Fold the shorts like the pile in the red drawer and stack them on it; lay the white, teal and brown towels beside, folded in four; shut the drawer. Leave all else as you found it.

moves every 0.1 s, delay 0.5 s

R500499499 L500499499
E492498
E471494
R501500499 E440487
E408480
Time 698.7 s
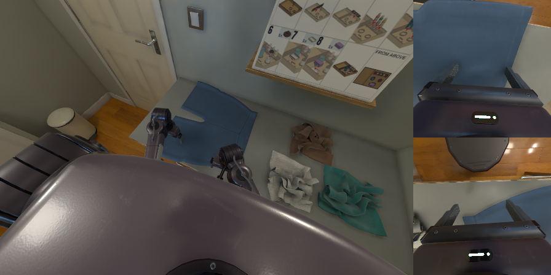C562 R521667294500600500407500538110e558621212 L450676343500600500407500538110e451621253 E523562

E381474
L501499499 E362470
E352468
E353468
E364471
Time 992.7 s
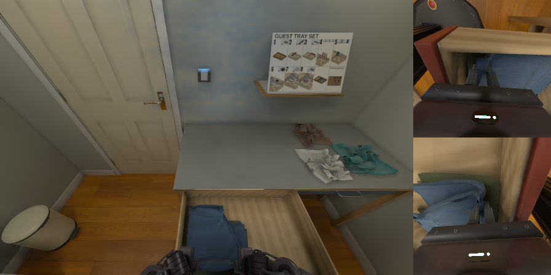C543 R533698264484598510499510401010e611602220 L485699264516598509501490600027e407613210 E500543

R499484499 L500484499
R499483499 L499483499
R500483500 L500483500
R500482499 L500483500
R502482501500500499504 L499482501500500500505
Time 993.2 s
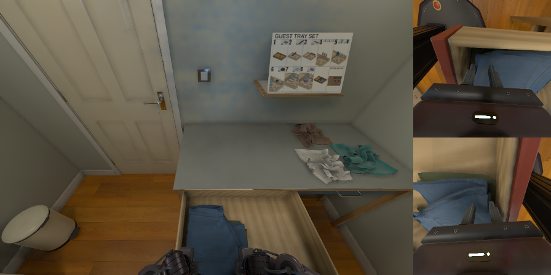C543 R533695262484598507499507400031e612601220 L485695262516599507501493600030e408612207 E500543

R511480508502500499500 L492480508502500501500
R520478516505500499508 L486478515505500501509
R525478519506499499500 L484477519506500501500
R525477520506499499512 L483477519506499501504
R525477520506500499500 L483477518506499501500
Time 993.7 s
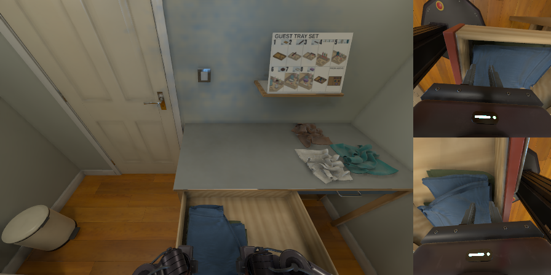C543 R533685262484598507499507400031e613599219 L485685262516599507501493600030e408611204 E500543

R526477519506500499504 L482477518506500501504
R526477519506500499500 L483477519506500501500
R525476520506500499504 L484477519506499501504
R525477519506500498500 L483476519506499501500
R524477519506500499504 L482476520506499502504
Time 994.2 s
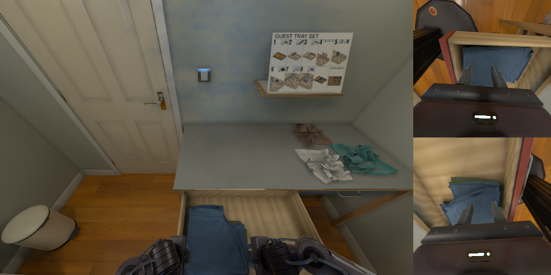C543 R544673270486598515500515401043e622588223 L478673270514598515500485599043e406608200 E500543

R524476519506500499500 L482477519506499502500
R522477519506500499500 L483478518506500501500
R514486511504500499500 L489487510504500500500e527504494
L496495502e506503501
Le497502502
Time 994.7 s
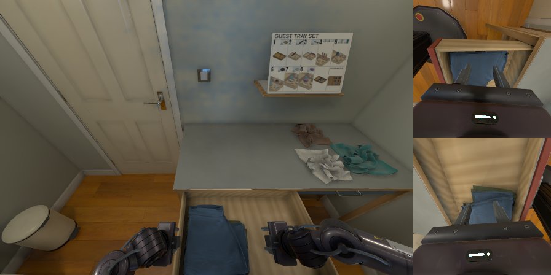C543 R558660282488596526500527404051e631561234 L469660281512596526500474597051e416607191 E500543

hold
R500499500
B500497500
B501491500
B503484500
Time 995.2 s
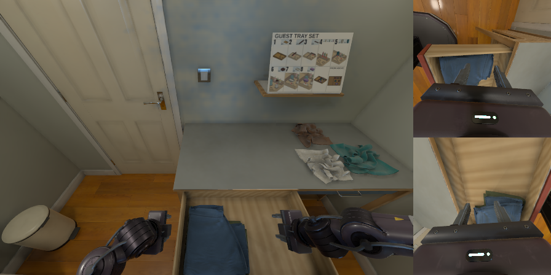C543 R567652289489593534500534406055e627532248 L462652288510594534500466594055e430609186 E500543

B504478500
B505473500
B505467500
B506462500
B507458500
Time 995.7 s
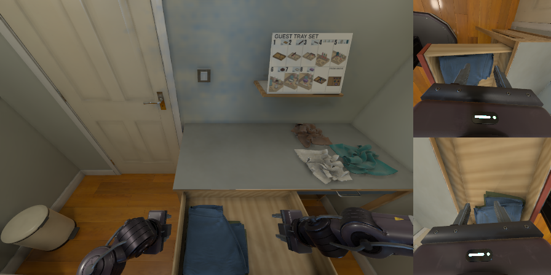C543 R568652289489593534501534406055e628532248 L463652288511594534499466594055e432609186 E500543

B508454500
B509449500
B509446500
B509443500
B510441499
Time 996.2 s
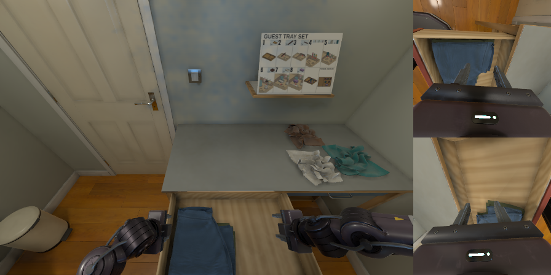C543 R568652289489594534501534406055e628532248 L463652288511594534499466594055e432609186 E500543

B510439499
B510438500
B510438500
B511439500
B510440500
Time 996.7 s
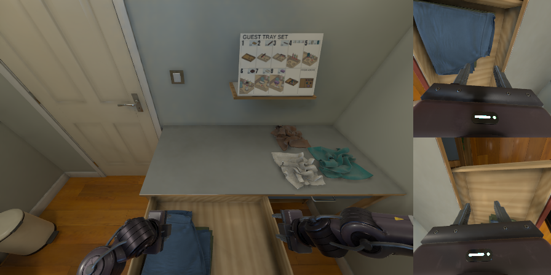C543 R568652289489594534501534406055e628532248 L462652288511594534499466594055e431609186 E500543

B510441500
B509443500
B509446500
B509449500
B508453500
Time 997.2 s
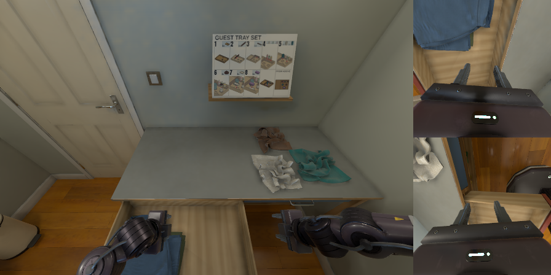C543 R567652289489593534501534406055e627532248 L462652288510594534500466594055e431609186 E500543

B507457500
B506462500
B505467500
B505472500
B504478500
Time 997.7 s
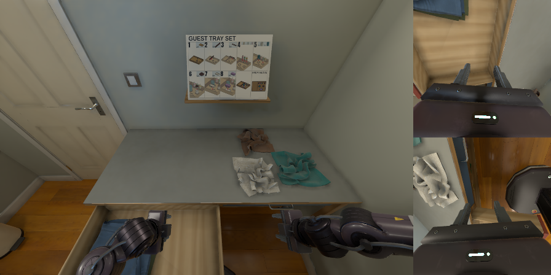C543 R567652289489593534501534406055e627532248 L462652288510594534500466594055e431609186 E500543

B503484500
B501491500
B501496500
B505493500
B513484500
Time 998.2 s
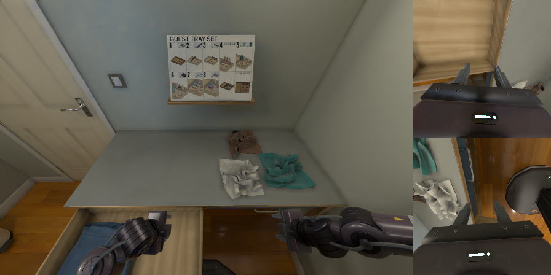C543 R567652289489593534501534406055e627532248 L462652288510594534500466594055e431609186 E500543

B517479500
B514482499
hold
B501499500
B500501501
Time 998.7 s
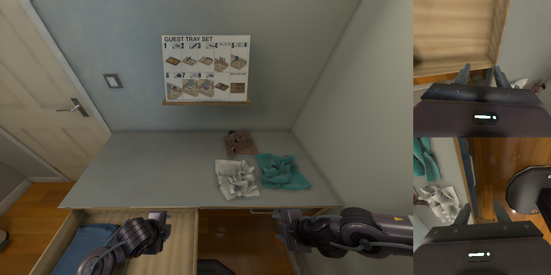C543 R567651289489593534501534406055e628533249 L462652288511594534499466594055e432609187 E500543

B501500500
B502498500
B503496500
B503495500
B504495500
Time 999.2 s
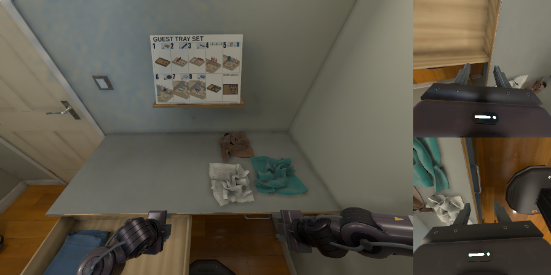C543 R566652288488594533500534406055e625532247 L461652287510594533500467594055e429609184 E500543

B504495500
B504494500
B505494500
B506494500
B506493500
